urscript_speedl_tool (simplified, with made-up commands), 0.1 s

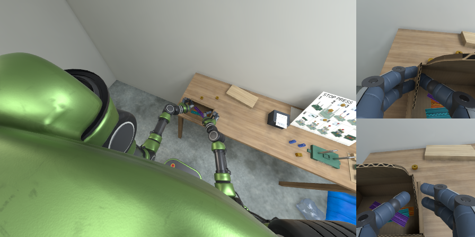R 251 771 417, 40 43 81, 90 -1 -44, 15, tips 0 -17 145, 12 15 146, -12 16 146. L 90 791 540, 41 44 80, 89 1 -45, 0, tips 0 10 143, 12 -4 143, -12 -6 144. Base. Camera 919, 0 90 44, 100 0 0

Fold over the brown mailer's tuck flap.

right: speedl(in_tool([0.000, 0.000, 0.000, 0.00, 0.00, 0.00]), a=5)
right: rq_move(224)
right: set_thumb([0.000, 0.000, 0.000])
right: set_index([0.000, 0.000, 0.000])
right: set_middle([0.000, 0.000, 0.000])
left: speedl(in_tool([0.000, 0.000, 0.000, 0.00, 0.00, 0.00]), a=5)
left: rq_move(255)
left: set_thumb([0.000, 0.000, 0.000])
left: set_index([0.000, 0.000, 0.000])
left: set_middle([0.000, 0.000, 0.000])
set_base([0.000, 0.000, 0.00])
